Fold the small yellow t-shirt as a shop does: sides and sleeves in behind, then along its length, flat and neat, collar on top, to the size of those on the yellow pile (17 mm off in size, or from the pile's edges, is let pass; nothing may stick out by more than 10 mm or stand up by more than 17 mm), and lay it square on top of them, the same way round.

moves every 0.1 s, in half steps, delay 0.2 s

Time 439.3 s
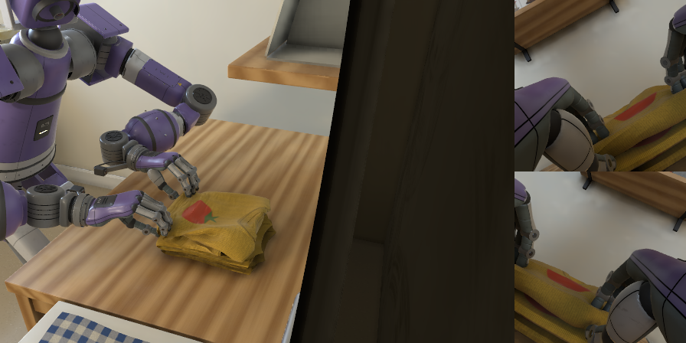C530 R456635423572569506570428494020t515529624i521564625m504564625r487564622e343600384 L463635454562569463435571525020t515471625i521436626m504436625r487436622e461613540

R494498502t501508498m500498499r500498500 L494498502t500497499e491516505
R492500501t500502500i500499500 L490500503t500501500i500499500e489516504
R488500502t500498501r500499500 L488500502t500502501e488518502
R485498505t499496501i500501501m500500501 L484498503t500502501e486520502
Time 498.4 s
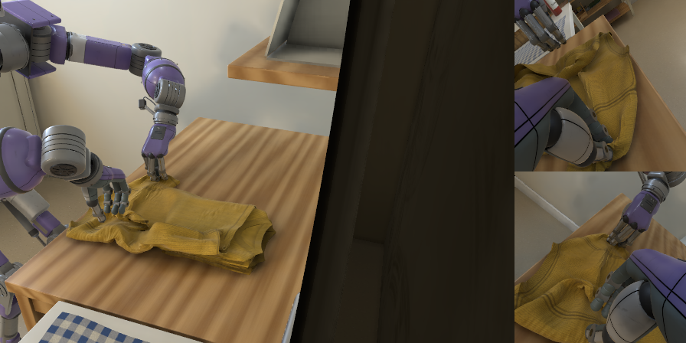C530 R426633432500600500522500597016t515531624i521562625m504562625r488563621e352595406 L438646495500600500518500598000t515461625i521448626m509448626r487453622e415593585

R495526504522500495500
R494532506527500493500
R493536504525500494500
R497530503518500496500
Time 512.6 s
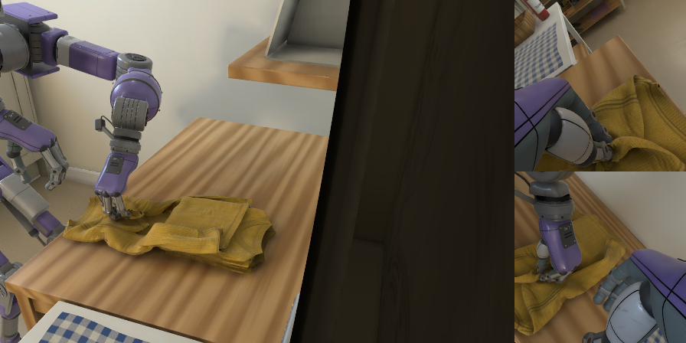C530 R403606420495600500600505505035t515522624i521572625m504572625r488573622e317582390 L426642446502599510523490597000t515460625i521448626m509448626r487453622e419589536

L499500498t505461480i497524489
L499500496t503475489i499513494m496507495r500495500
L498500494t501497497i499497499m496496498r500488500
L498500494t500508499i499493499m497490499
L499500496t501510499i499488499m498490499r501492499
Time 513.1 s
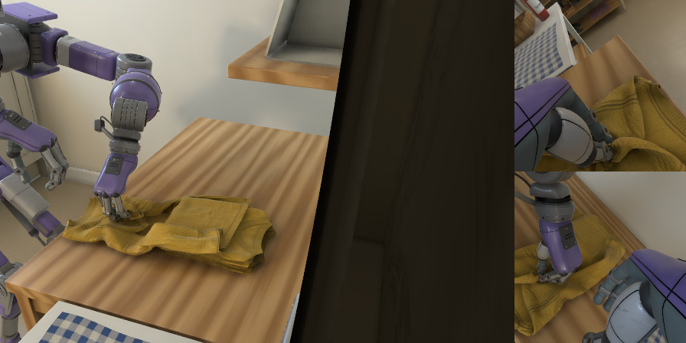C530 R403606420495600500600505505035t515522624i521572625m504572625r488573622e317582390 L426642445502599510523490597000t514460625i522448626m506446626r487448622e419589535

L499500496t501511500i499489499r500494500
L499498498t500505500i500494500m499498500
L500496500t500501500i500500501
L500490500498500501500t500498500i500498500m500499500r500501500
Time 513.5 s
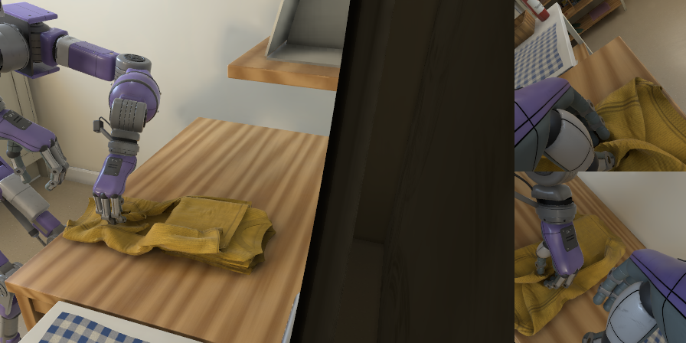C530 R403606420495600500600505505035t515522624i521572625m504572625r488573622e317582390 L426642444502599510523489597019t515470624i521436625m504437625r488438621e419589534

L500486500t501491498i500502499m500501499r500503500
L501480502498500501500t501486497i500505498m500503499
L501476504496500501500t501485496i500507498m501504499
L501476504t501489496
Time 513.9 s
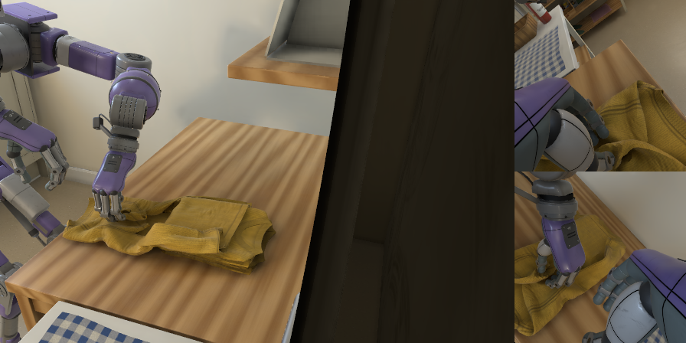C530 R403606420495600500600505505035t515522624i521572625m504572625r488573622e317582390 L426639444502600509523491597010t516463623i521438624m504438624r487440622e419588535

L501478504496500501500t499509503i500495502m500498501r500497500
L501480504496500499500t499514504i500496502
L503484503496500499500r500497500
L503490510496500501500
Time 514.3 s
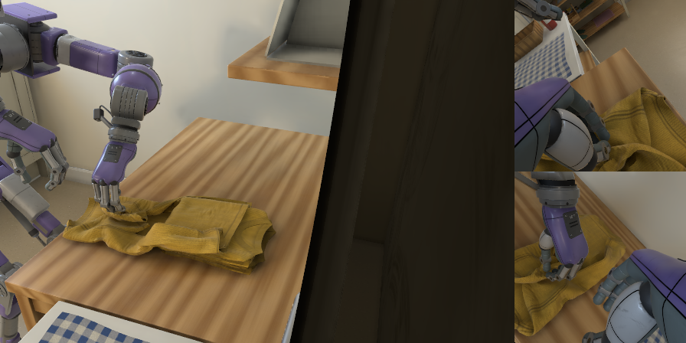C530 R403606420495600500600505505035t515522624i521572625m504572625r488573622e317582390 L426634445502600506523494597009t515463623i521438625m504438625r487439622e420587538

L505494515
L508498525498500501500
L510498532496500501500
L512498538496500501500
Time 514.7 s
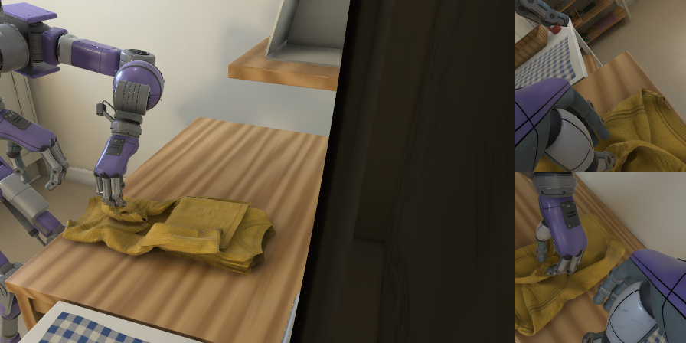C530 R403606420495600500600505505035t515522624i521572625m504572625r488573622e317582390 L427633448501600504523496597016t515468624i521438625m504438625r487437622e421587542

L513498540496500501500e506498544
L512498538
L511498534498500501500
L508500525
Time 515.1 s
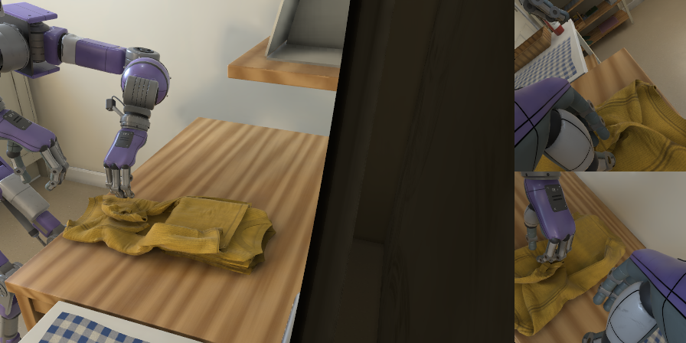C530 R403606420495600500600505505035t515522624i521572625m504572625r488573622e317582390 L430632457501600501523499597016t515468624i521438625m504438625r487437622e422587551

L505500517
hold
L501500502
hold
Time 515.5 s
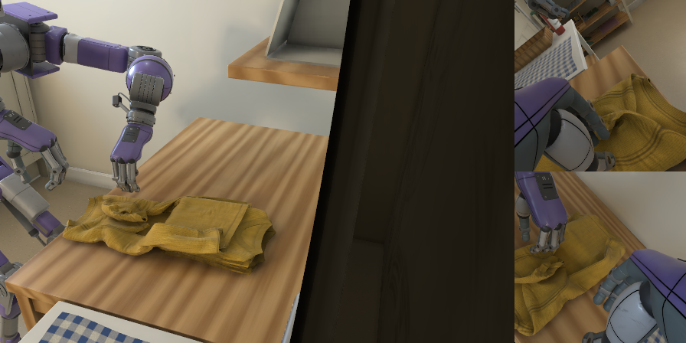C530 R403606420495600500600505505035t515522624i521572625m504572625r488573622e317582390 L431632461501600500523500597016t515468624i521438625m504438625r487437622e422588555

hold
L499504498494500502500
L499508498487500504500
L497516499479500507500
L495520497473500507500
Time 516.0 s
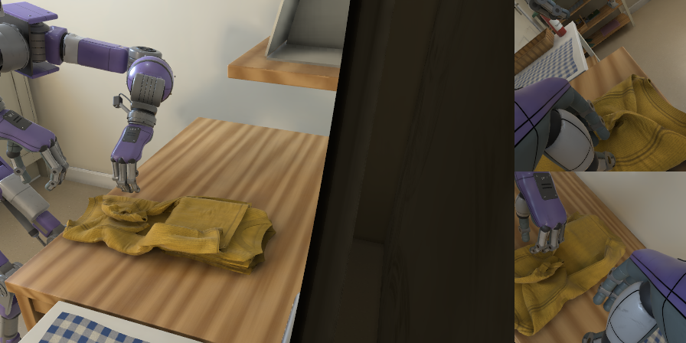C530 R403606420495600500600505505035t515522624i521572625m504572625r488573622e317582390 L431633460499600496523504597016t515468624i521438625m504438625r487437622e422590557

L495526497471500507500
L497526497471500507500
L497526497477500505500
L499524498484500503500
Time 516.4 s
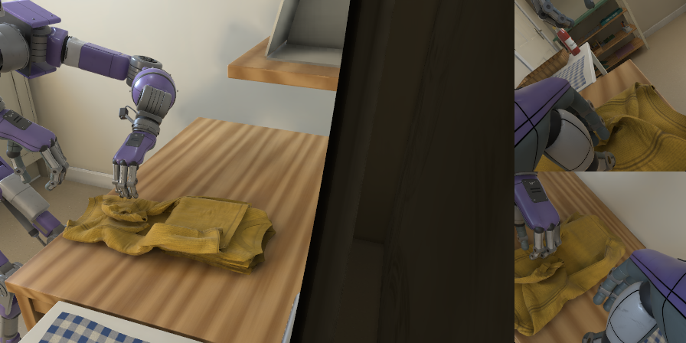C530 R403606420495600500600505505035t515522624i521572625m504572625r488573622e317582390 L430638459494597475522526594016t515468624i521438625m504438625r487437622e419600563

L499522498492500502500
L500520500
L500518500
L500516500e500502500
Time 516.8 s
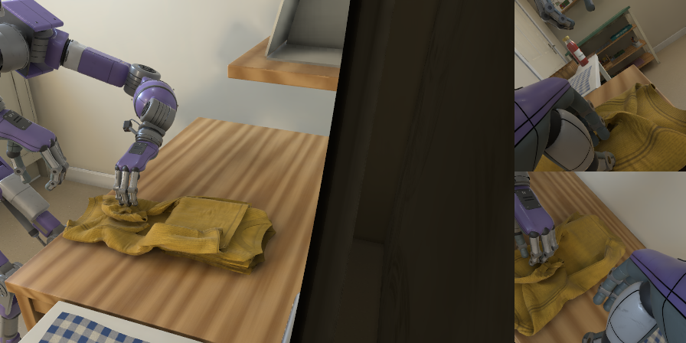C530 R403606420495600500600505505035t515522624i521572625m504572625r488573622e317582390 L429642458492594468522533592016t515468624i521438625m504438625r487437622e417605564

L500512500e501498502
L500508500
L500504500
hold
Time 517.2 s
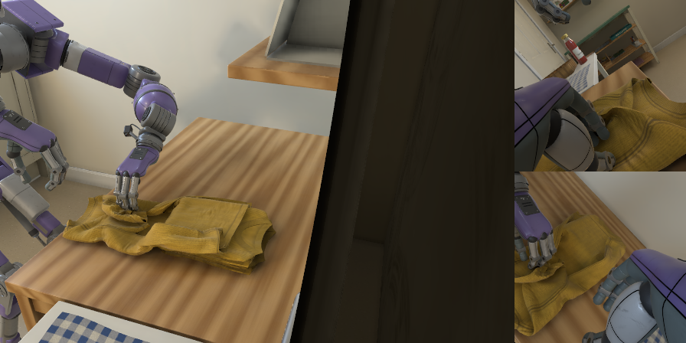C530 R403606420495600500600505505035t515522624i521572625m504572625r488573622e317582390 L429645458492594468522533592016t515468624i521438625m504438625r487437622e417606564

hold
L499500496506500498500t500506500i500494500m500495500r500495500
L498500492510500497500t500514500i500489500m500489500r500490500
L498500492511500496500t500522499i500484500m500484500r500486500
L498500492511500496500t500527498i500482500m500483500r500482500
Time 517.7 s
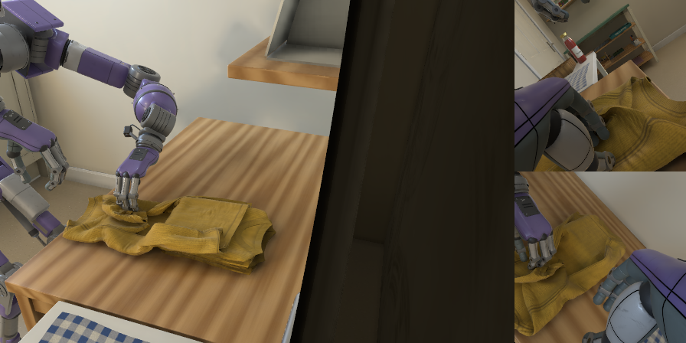C530 R403606420495600500600505505035t515522624i521572625m504572625r488573622e317582390 L429645458493595471522530593020t515470624i521435625m504435625r487435622e417604563

L499502492510500497500t500531497i500482500m500482500r500482500
L500502494508500499500t500533496i500482500m500482500r500483500
L498504494506500500500t501534494i500482500m500482500r500482500
L498506494506500498500t501528492i500487500m500483500r500484500
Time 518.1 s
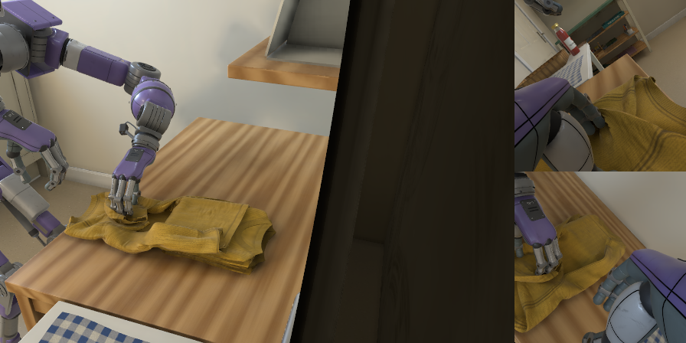C530 R403606420495600500600505505035t515522624i521572625m504572625r488573622e317582390 L429645456495597478523523595068t515497623i521414625m504414625r487414622e419601559

L498504494506500498500m500489500r500488500
L498502492504500499500t501508495i500495499
L498500492504500499500t500499500i500497499
L498500494t499486507
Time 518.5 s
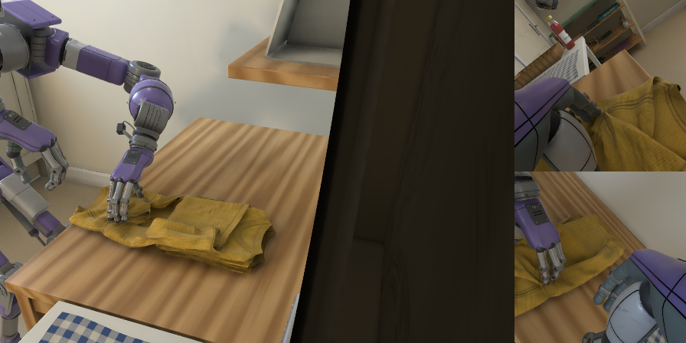C530 R403606420495600500600505505035t515522624i521572625m504572625r488573622e317582390 L429645455496598483523518596096t516529615i521398625m504395625r487395622e419600556

L498500494502500499500t499483508
L498500492504500499500t499485507
L499500492t500491503
L499500492502500499500t500494502
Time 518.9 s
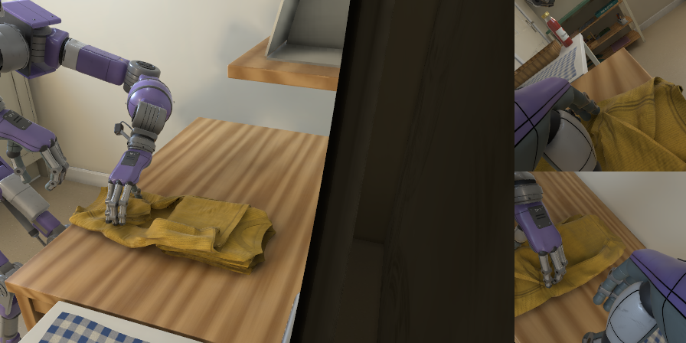C530 R403606420495600500600505505035t515522624i521572625m504572625r488573622e317582390 L428645454497599485523515596096t515517621i521395624m504395625r487394622e419599554

L498500494502500499500t500495502
L498500494502500499500
L498502494502500499500
L498502492
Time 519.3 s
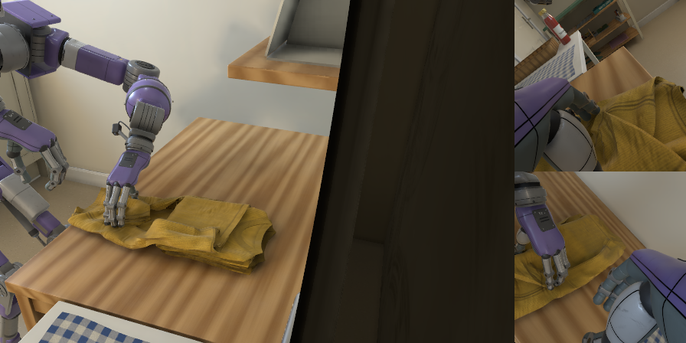C530 R403606420495600500600505505035t515522624i521572625m504572625r488573622e317582390 L428645452497599487523513596096t515511623i521395624m504395625r487394622e420599552

L498500492503500501500
L498500494t501499500
L498500494502500499500
L498500494t501500500
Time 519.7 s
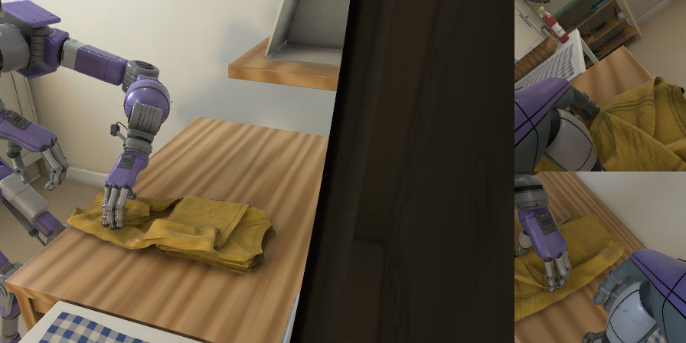C530 R403606420495600500600505505035t515522624i521572625m504572625r488573622e317582390 L428645451497599489523511597096t515509624i521395624m504395625r487394622e420598550

L498500492502500499500
L498502492
L498500494t500501500
L500500494
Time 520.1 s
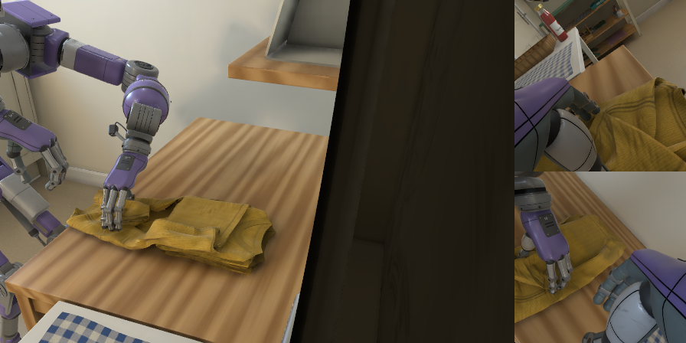C530 R403606420495600500600505505035t515522624i521572625m504572625r488573622e317582390 L427645449497600491523510597096t516510624i521395624m504395625r487394622e419598548

L500500494502500499500
L498500494
L498500494t499500500
L498500494
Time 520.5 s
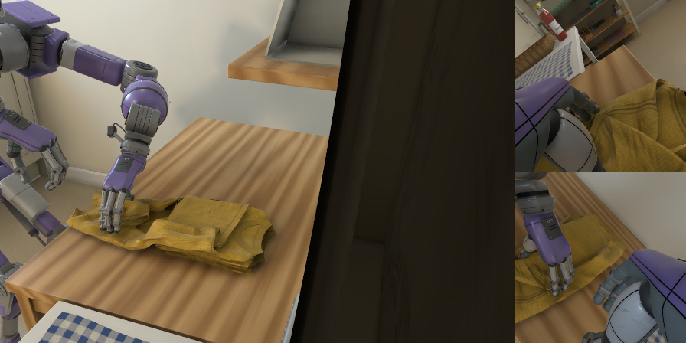C530 R403606420495600500600505505035t515522624i521572625m504572625r488573622e317582390 L427645448498600492523509597096t516511623i521395624m504395625r487394622e419597547

L499500496
hold
hold
L500494500502500499500t500497501i500506501m500503500r500502500
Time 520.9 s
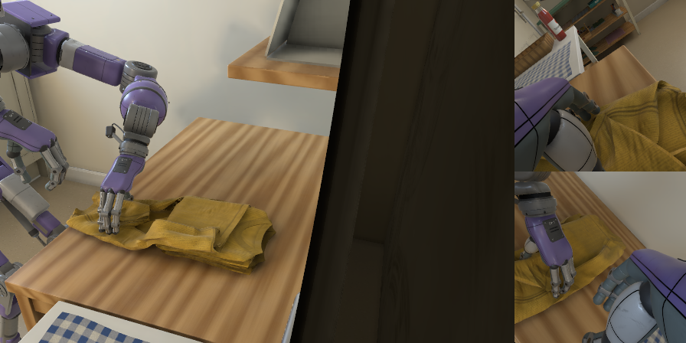C530 R403606420495600500600505505035t515522624i521572625m504572625r488573622e317582390 L427645447498600492523509597096t515512623i521395624m504395625r487394622e419597546

L500486500t500492501i500512501m500508500r500507500
L499478498502500499500t500488501i500515501m500512500r500511500
L500472500504500499500t500488500i500512500m500512500r500511499
L500466500504500499500t500489500i500511500m500512500r500511499e507472496
